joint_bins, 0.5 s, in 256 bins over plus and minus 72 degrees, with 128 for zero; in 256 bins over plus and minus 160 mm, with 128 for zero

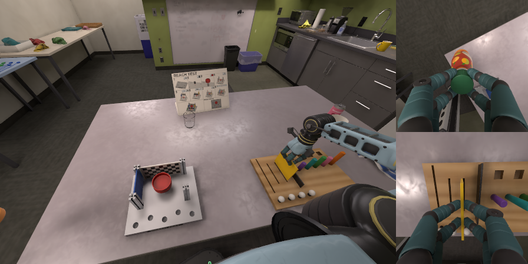R joints 97 112 -115 100 -96 72 -84, 280 -576 878, 1 0 -100, -27 -96 -1, 0, tips 19 -7 130, 19 8 131, -19 8 131, -19 -7 131. L joints 113 65 -93 71 -87 109 -36, 491 470 1147, 0 0 -100, 74 -67 0, 16, tips 19 16 130, 19 -16 130, -19 -13 130, -19 12 130. Torso joints 724. Base. Camera 127 -35 1427, 64 -31 -71, -43 -90 0

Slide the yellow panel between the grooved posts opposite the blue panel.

128 122 142 158 129 144 162 0 128 128 128 128 128 128 128 128 128 128 128 128 128 128 128 128 128 128 128 1 128 128 128 128 128 128 128 128 128 128 128 127 127 128 128 128
